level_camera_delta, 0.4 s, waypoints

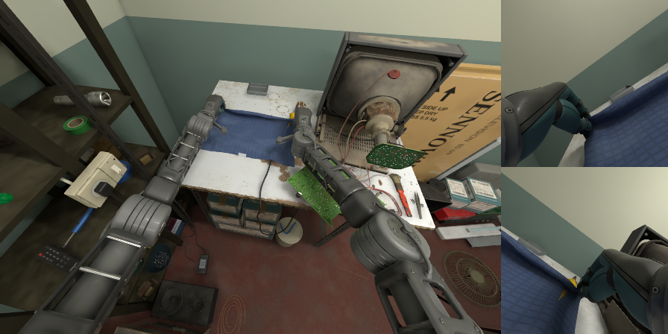R 204 525 621, 14 72 68, 14 -69 71, 0, tips 14 40 124, 21 49 125, 4 48 125, -13 47 121. L -128 515 688, 13 72 69, -13 70 -70, 0, tips 15 -40 125, 22 -52 126, 4 -51 127, -13 -46 122. Base. Head 8 55. Camera 1320, 0 82 57, 100 0 0

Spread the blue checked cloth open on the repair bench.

R500500500500500500512t501486500i500518501m500519500r499523501 L500500500500500500513t500513499i499486499m499482498r499478501 B500500500 E500500
